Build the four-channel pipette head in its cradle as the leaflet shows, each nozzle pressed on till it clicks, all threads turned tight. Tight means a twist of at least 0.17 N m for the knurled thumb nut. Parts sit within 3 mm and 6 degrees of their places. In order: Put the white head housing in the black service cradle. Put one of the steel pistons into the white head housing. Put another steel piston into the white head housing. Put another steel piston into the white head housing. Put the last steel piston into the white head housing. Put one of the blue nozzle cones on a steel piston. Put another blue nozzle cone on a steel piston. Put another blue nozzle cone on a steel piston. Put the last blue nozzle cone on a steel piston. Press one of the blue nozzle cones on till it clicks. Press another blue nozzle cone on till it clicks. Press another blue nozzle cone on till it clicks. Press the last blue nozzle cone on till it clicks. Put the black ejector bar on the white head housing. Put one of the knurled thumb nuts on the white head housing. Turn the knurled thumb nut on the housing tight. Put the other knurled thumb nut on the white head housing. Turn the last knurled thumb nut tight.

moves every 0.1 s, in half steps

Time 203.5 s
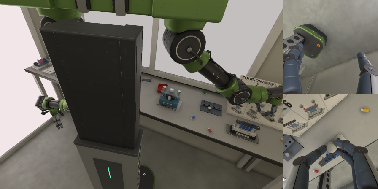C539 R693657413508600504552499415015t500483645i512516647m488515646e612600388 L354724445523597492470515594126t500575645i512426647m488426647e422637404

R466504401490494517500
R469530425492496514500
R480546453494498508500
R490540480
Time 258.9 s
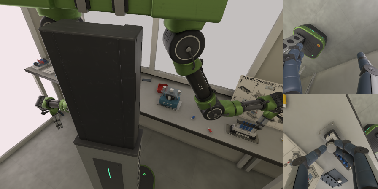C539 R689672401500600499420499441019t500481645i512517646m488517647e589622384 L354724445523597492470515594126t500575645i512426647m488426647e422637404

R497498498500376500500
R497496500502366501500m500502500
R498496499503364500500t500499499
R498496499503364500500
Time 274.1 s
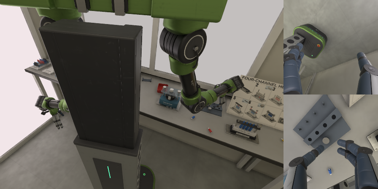C539 R642681458503600500553499415031t500476645i512524646m488523646e574628400 L354724445523597492470515594126t500575645i512426647m488426647e422637404

R474530528
hold
hold
hold
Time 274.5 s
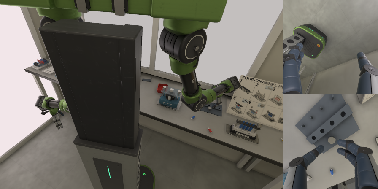C539 R640684461500600500556500417031t500476645i512524646m488523646e575626402 L354724445523597492470515594126t500575645i512426647m488426647e422637404

hold
hold
R501500498
R501502498
hold
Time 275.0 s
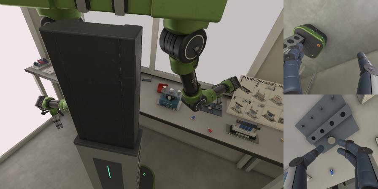C539 R640684461500600500556500417031t500476645i512524646m488523646e575626402 L354724445523597492470515594126t500575645i512426647m488426647e422637404

hold
hold
R501514498
R501532498
R501544498
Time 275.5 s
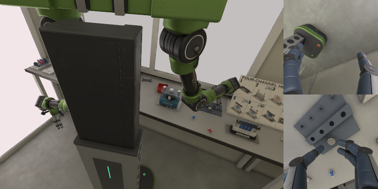C539 R640687461500600500556500417031t500476645i512524646m488523646e576626403 L354724445523597492470515594126t500575645i512426647m488426647e422637404

R500546497
R500540497
R498532499
R498518499
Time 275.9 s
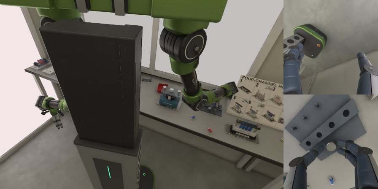C539 R640694461500600500556500417031t500476645i512524646m488523646e576626403 L354724445523597492470515594126t500575645i512426647m488426647e422637404

hold
hold
hold
hold
Rt500505500i500495500m500495500
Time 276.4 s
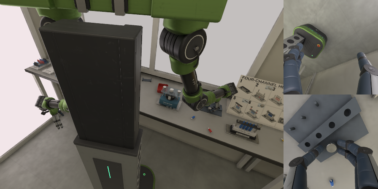C539 R640695461500600500556500417031t500476645i512524646m488523646e576626403 L354724445523597492470515594126t500575645i512426647m488426647e422637404

hold
hold
Rt500505500i500495500m500495500
Ri500495500m500495500
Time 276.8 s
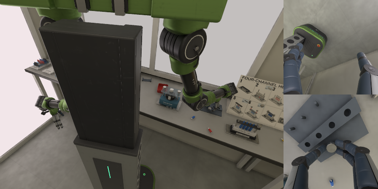C539 R640695461500600500556500417019t500481645i512518647m488517647e576626403 L354724445523597492470515594126t500575645i512426647m488426647e422637404

Rt500505500
Rt500502499i500499499m500499499
Rt500507497i500496498m500495498
Rt500511495i500492497m500491497
Rt500513495i500490497m500490497
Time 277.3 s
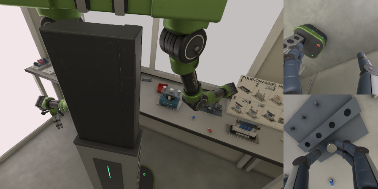C539 R640695461500600500556500417017t500483645i512517646m488517646e576626403 L354724445523597492470515594126t500575645i512426647m488426647e422637404

R500486500t500511496
R498462499m500490496
R496434499501498498500
R487410501504496495500
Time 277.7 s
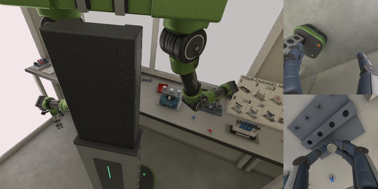C539 R640690461501600500556500417016t500484645i512517646m488516646e576626403 L354724445523597492470515594126t500575645i512426647m488426647e422637404

R472396504509492492500
R452390507512488487500
R437390511516484482500
R425392514519480477500
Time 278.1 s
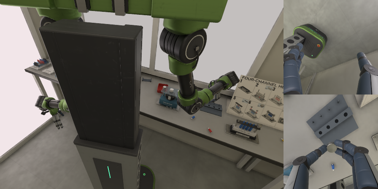C539 R634672463508599507561501421016t500484645i512517646m488516646e568630399 L354724445523597492470515594126t500575645i512426647m488426647e422637404

R417396515522478477500
R411400516522476477500
R406408520521476478500
R399418522520474480500
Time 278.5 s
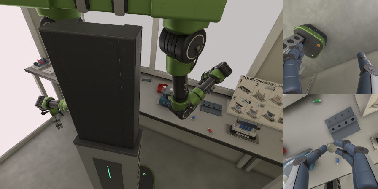C539 R619654466521595522572500430016t500484645i512517646m488516646e556634394 L354724445523597492470515594126t500575645i512426647m488426647e422637404

R391434524519470484500
R384452526517468487500
R378474527513466492500
R376492530509466494500
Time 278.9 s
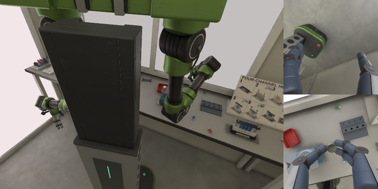C539 R599645472524590535583500445016t500484645i512517646m488516646e547636389 L354724445523597492470515594126t500575645i512426647m488426647e422637404

R374506529507466498500
R374516529506464499500
R375522527504464501500
R377526529503464500500
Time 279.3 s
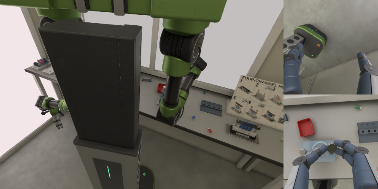C539 R577647477517589543593499464016t500484645i512517646m488516646e540637384 L354724445523597492470515594126t500575645i512426647m488426647e422637404

R388526527503468500500
R406526523502474501500
R435518514502482501500
R465510507
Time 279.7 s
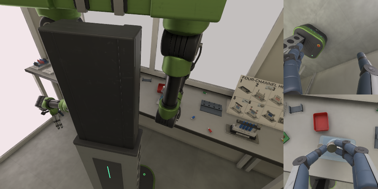C539 R559651482510588546598499479016t500484645i512517646m488516646e538637381 L354724445523597492470515594126t500575645i512426647m488426647e422637404

hold
hold
hold
hold
hold
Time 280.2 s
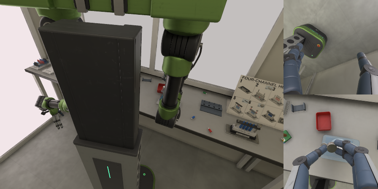C539 R557652483509588546598500481016t500484645i512517646m488516646e538637381 L354724445523597492470515594126t500575645i512426647m488426647e422637404

B502501500
B510506500
R501498498 B521513500
B532520500
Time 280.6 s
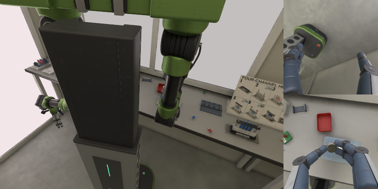C539 R556651485509588547598500481016t500484645i512517646m488516646e536637385 L353723448523597492470514594126t500575645i512426647m488426647e420637408

B541525500
B549530500
B554533500
B557534500
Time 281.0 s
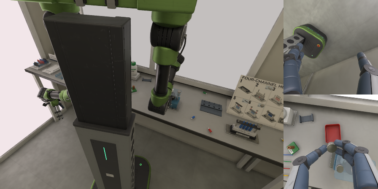C539 R548651508509588546598500481016t500484645i512517646m488516646e528637407 L345724470523597492470515594126t500575645i512426647m488426647e412637429

B557534500
B555533500
B551531500
B544527501
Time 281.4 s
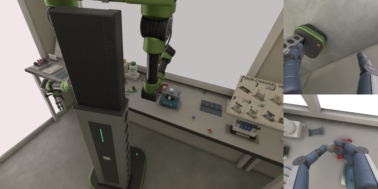C539 R539652534509588546598499481016t500484645i512517646m488516646e519637432 L335724496523597492470515594126t500575645i512426647m488426647e403637455

B536523501
B526516500
B516510499
hold
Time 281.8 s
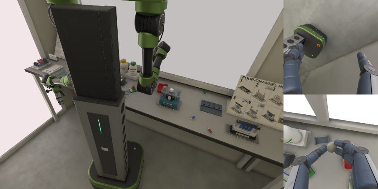C539 R533652547509588546598499481016t500484645i512517646m488516646e514637445 L330724509523597491470516594126t500575645i512426647m488426647e398637468

hold
hold
hold
Rt500510497i500490496m500490496
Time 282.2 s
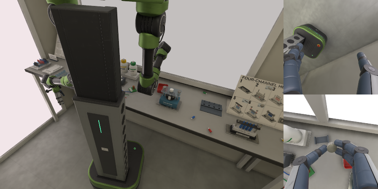C539 R534651545509588546598500481016t500484645i512517646m488516646e514637445 L330723508523597492470515594126t500575645i512426647m488426647e398637468

hold
hold
hold
hold
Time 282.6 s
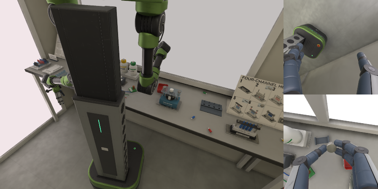C539 R533652547509588546598499481016t500483645i512516646m488516646e514637445 L330724509523597492470515594126t500575645i512426647m488426647e398637468

R521500478500506500500
R543502462500512500500
R570504439500520500500
R586504424502524501500
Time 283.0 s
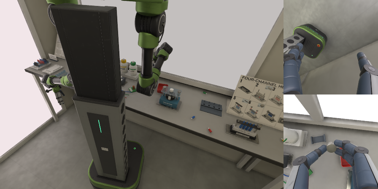C539 R540652542512588545597500475016t500483645i512516646m488516646e513637442 L330724509523597492470515594126t500575645i512426647m488426647e398637468

R595506411500526503500
R598506408500528503500
R599508406499528502500
R600508408500528500500
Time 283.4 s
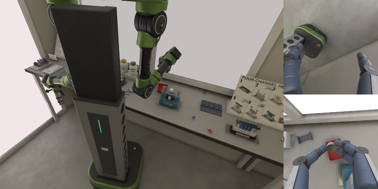C539 R556653526517588544592502460016t500483645i512516646m488516646e507637438 L330724509523597492470515594126t500575645i512426647m488426647e398637468

R600508408500530500500
R600508408500530500500
R599508409499530502500
R600508408499530502500
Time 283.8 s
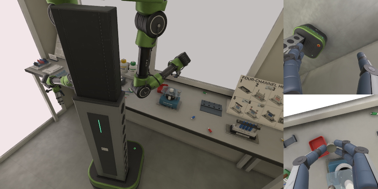C539 R574655510524588540583503445016t500483645i512516646m488516646e505637439 L330724509523597492470515594126t500575645i512426647m488426647e398637468

R600510408499530502500
R600512408498532499500
R600512408497532500500
R600512408497532500500
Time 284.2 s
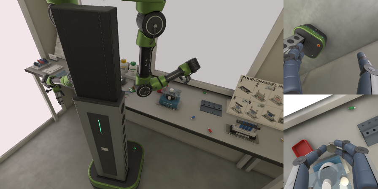C539 R591657494530589535572503430016t500483645i512516646m488516646e509637443 L330724509523597492470515594126t500575645i512426647m488426647e398637468

R599512406499530502500
R597512405499530502500
R597512405498530503500
R596512404496530505500
